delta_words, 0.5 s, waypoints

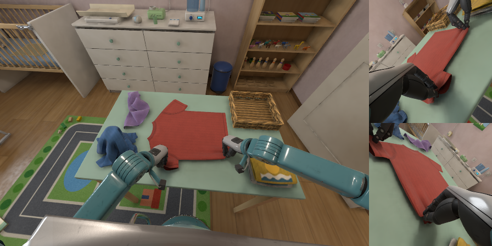R 182 569 273, -1 100 -3, -42 2 91, 0, tips 14 40 125, 21 47 124, 5 51 125. L -90 557 223, 0 100 -2, -33 -2 -94, 0, tips 15 -41 125, 22 -52 126, 6 -51 126. Base. Camera 1375, 0 79 61, 100 0 0

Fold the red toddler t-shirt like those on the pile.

R up 11 away 3 tipnear 3t506539479i496477488m500487493 L right 1 up 27 away 15 tipnear 3 tipleft 1t505461478i496526486m498514492 B500500500
